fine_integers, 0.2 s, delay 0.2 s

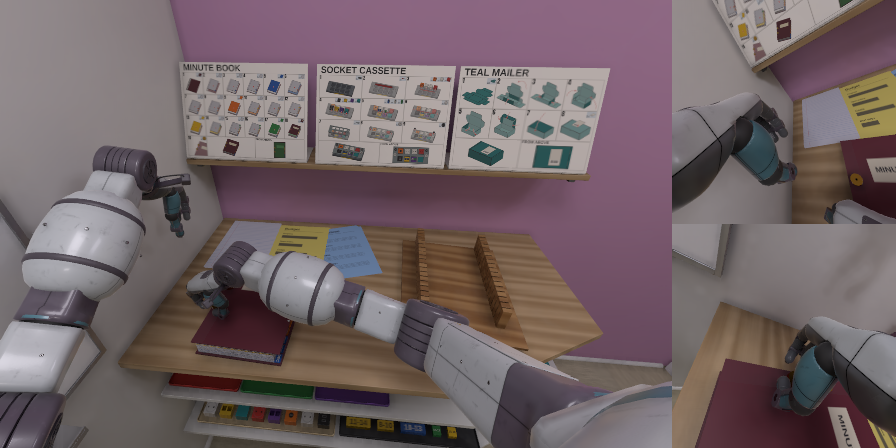R 793 32 55, 6 3 -100, 81 59 7, 15, tips 25 33 133, 26 83 135, 9 54 93. L 923 46 281, 5 -2 -100, -98 20 -6, 52, tips 21 -22 153, 30 -94 154, 6 -94 154. Base. Head -26 34. Camera 125 -34 737, 75 -36 -56, -44 -90 0
79310,3157,5489,14054,27635,855,1506,2491,3321,13319,2568,8317,13493,878,5418,9271,92301,4569,28053,-19726,24064,-772,5174,2144,-2210,15315,2967,-9401,15435,553,-9446,15405,0,0,0,-4526,5925

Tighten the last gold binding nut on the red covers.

79806,1174,5618,14062,27663,913,1547,2391,3321,13319,2544,8282,13444,880,5417,9280,92175,4137,28232,-19694,24051,-751,5203,2115,-2205,15312,2964,-9405,15432,578,-9414,15447,-12,-67,-13,-4515,5929
